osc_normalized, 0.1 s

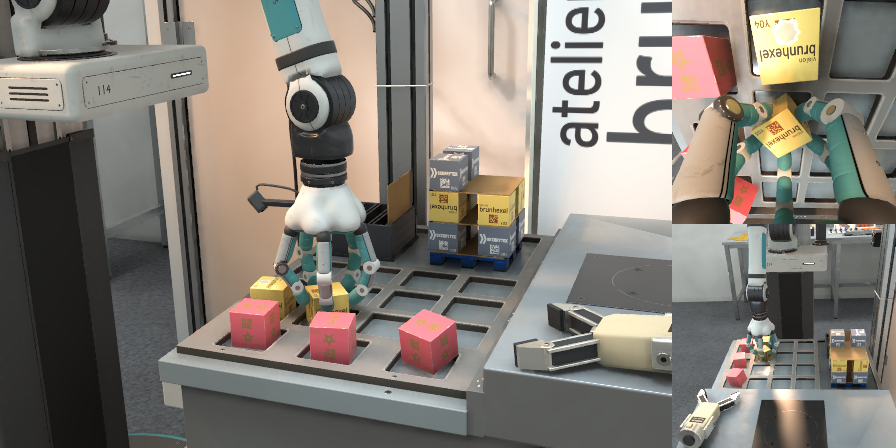R 502 -42 45, 0 0 -100, 76 65 0, 52, tips 0 -34 147, 31 -9 147, 20 28 146, -19 27 147, -31 -10 147. Base. Camera 979 -973 446, -43 86 -28, 90 43 -4

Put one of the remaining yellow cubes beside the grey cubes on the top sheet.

[-0.003, 0.003, -0.001, 0.000, 0.000, 0.000, 0.40, 0.000, 0.021, -0.005, -0.027, 0.008, -0.009, 0.000, 0.000, 0.000, 0.015, -0.014, -0.004, 0.029, 0.003, -0.003, 0.000, 0.000, 0.000]
